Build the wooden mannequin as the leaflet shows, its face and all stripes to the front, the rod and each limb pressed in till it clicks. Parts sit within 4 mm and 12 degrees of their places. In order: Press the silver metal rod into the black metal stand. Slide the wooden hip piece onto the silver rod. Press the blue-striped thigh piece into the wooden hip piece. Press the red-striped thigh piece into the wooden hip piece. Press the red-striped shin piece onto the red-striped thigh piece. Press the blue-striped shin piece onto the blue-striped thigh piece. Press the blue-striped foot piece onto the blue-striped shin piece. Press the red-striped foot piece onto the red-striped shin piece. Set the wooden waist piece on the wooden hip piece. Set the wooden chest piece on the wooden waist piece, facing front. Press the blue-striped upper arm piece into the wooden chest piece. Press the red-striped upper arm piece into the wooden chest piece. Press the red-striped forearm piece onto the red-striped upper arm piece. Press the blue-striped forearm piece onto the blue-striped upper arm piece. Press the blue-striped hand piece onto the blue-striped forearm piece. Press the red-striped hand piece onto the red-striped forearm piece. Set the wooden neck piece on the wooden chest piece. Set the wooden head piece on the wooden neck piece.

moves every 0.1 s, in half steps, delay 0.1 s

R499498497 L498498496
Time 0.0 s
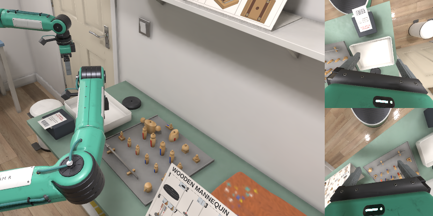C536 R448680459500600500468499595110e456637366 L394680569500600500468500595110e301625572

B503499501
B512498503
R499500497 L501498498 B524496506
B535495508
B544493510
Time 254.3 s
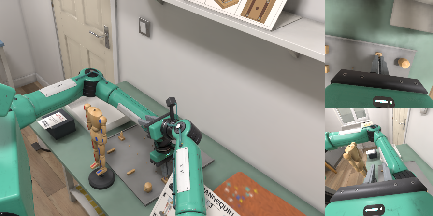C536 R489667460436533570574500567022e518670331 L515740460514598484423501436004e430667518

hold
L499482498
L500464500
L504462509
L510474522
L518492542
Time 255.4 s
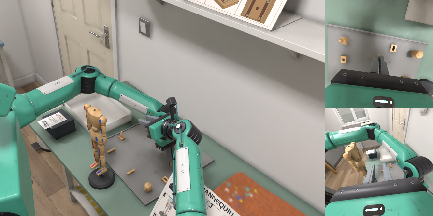C536 R489667460436533570574500567022e518670331 L519732479514598485424501435004e425664522

L452428529e456464529
Re499504503 L441412517e451456527
L436406501499498503500
L435404493
L436404486
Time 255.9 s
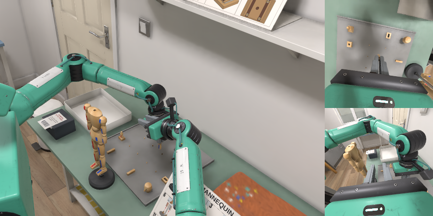C536 R489667460436533570574500567022e518670331 L504710483515598485424501435004e411654529

L436404482
L436406477
L434406473e466460507
L435406471e469456504
L439404469500498500500
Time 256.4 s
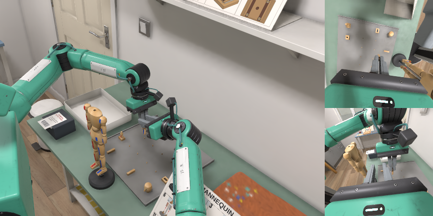C536 R489667460436533570574500567022e518670331 L488686477515598485424501435004e400644532

L441406468
L440406466
L440406462
R498498496 L442406461
L444408460499498503500e493456490
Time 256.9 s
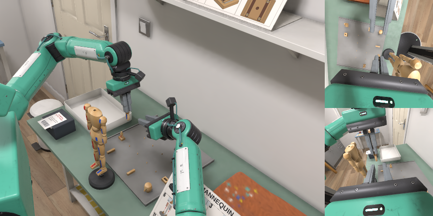C536 R489667460436533570574500567022e518670331 L472662469515598485425501434004e394635532

L447410459e497456488
L457420461e502458486
L470434465
L486454471
L503474479
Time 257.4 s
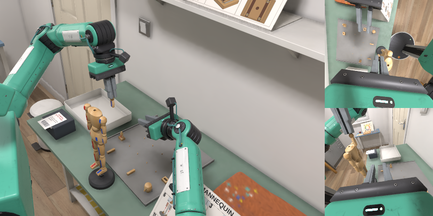C536 R489667460436533570574500567022e518670331 L463644461514598484425500433004e393626530

L518498487
L533518495
L552540507
L566556513
L568564517
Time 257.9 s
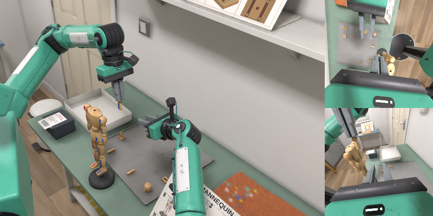C536 R489667460436533570574500567022e518670331 L472648460514598484425500433004e399625528

L561562518501498497500e528524498
L546550514
L533534509
L517516503
L504504500500500500500
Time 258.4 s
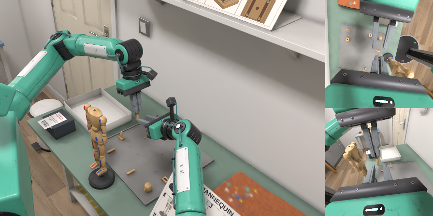C536 R489667460436533570574500567022e518670331 L485662465515598484426500433004e406632528

hold
hold
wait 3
R488502508499500498500
R480506518
R474508525497500499500
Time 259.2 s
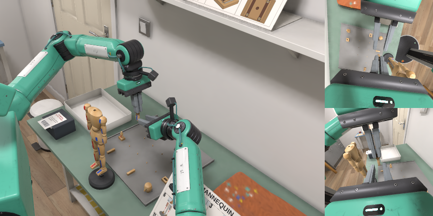C536 R488667461437533570574500567022e518670331 L485662465514598484426500433004e406632528

R474510525
R478510519
R485506511
R491502504
hold
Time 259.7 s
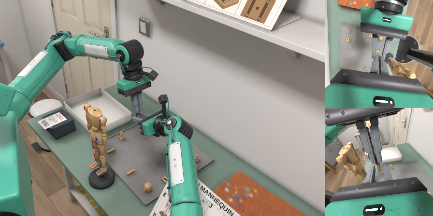C536 R483670467437534569574500567022e518670337 L485662465514598484426500433004e406632528

hold
R498498496502500499477
hold
hold
hold
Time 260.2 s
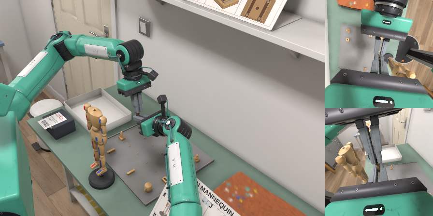C536 R482670467437534570574500567007e518670337 L485662465514598484426500433004e406632528

hold
hold
L499498498500500500516
hold
hold
L498498496
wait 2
R497514495 L497482499
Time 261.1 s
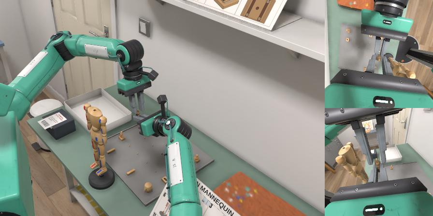C536 R482670467437534570574500567007e518670337 L485662465514598484426500433020e406632528

R495532489 L494468501
R485536478 L489460501496502497500
R476530467 L486460498491506495500
R467530458e502512462 L467464491483512492500
R462534452 L450470484477516489500
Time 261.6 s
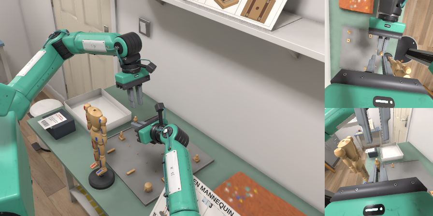C536 R480677463437534570574500567007e518674333 L483655465516597481425499434020e404630528

R460542448 L437480479473518486500
R460550448 L431486475473520484480
R462556452 L430490473472520482500e423538525
R463558455 L430490473472518482500
R463558460 L434492472472518482500
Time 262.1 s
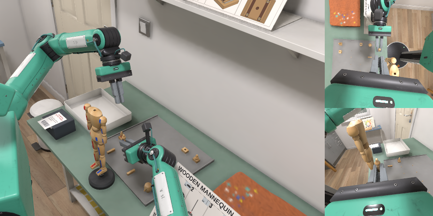C536 R469691450437534570574500567007e517681318 L466650460524586454414497449000e382641536

R461552470 L440496471474516483500
R461538487 L458506471478514486500
R465522505 L476516474483510488500
R472510515 L493526475489506492500
R479502517 L501526478
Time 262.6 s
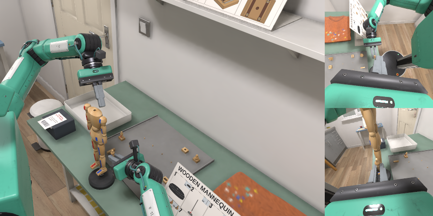C536 R460701447437534570574500567007e516685318 L455652453528572436408501460000e370649538

R488500508 L501516484498502501500
L500506491
hold
R497496499
hold
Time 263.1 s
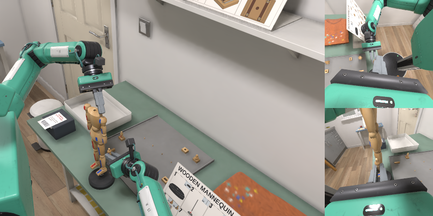C536 R458701449437534570574500567007e516685320 L456655451527571435408500461000e371650538

hold
hold
hold
R489498510 L500504496
R478496524e503488534 L500508496
R473496528 L499510498
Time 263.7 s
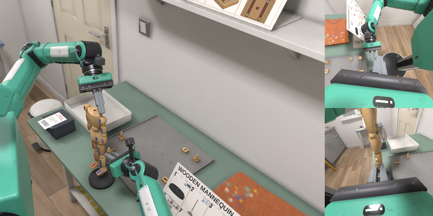C536 R457701450437534570574500567007e516685321 L456655451527571435408500461000e371650538

R479496521 L499508498
R489496510
hold
R498498496
L498500496
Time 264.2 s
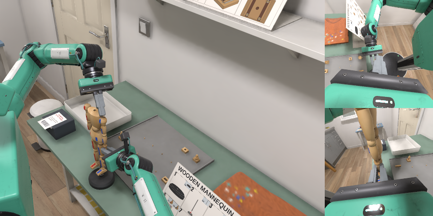C536 R453700455437534570574500567007e516682327 L456657451527571435408500461000e371650538

hold
hold
hold
hold
R499496498502498499500 L499498498502500499500
R501494497 L499500498
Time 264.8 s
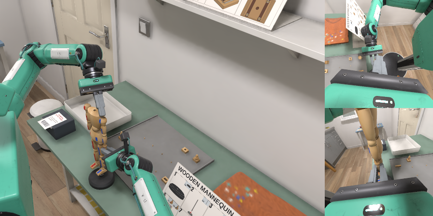C536 R453701454437534570574500567007e516682327 L456657451527571435408500461000e370650538

R503492496
R502490495 L498502496
R500488496 L498504496
R497490499 L498508496
R497492499
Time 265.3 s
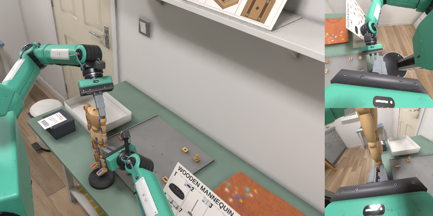C536 R453699454436534569573499568007e517681327 L456658451528571435408501461000e370651538

hold
hold
hold
R501494497 L497504499
R501490497
R499488498 L497508499
